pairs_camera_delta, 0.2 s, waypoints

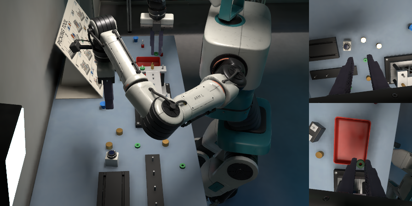R 7 -217 1550, -2 75 66, 100 3 -1, 19. L -141 -6 1154, -1 76 65, -9 -65 75, 32. Base. Camera 981, 2 -76 -65

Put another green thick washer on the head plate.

R: position x=+12 y=+16 z=-49 rotation rx=-0.5 ry=+0.5 rz=+0.3 grip=-19 | L: position x=+0 y=+0 z=+0 rotation rx=+0.1 ry=+0.4 rz=+0.3 | base forward=+0 left=+0 turn_left=+0.0
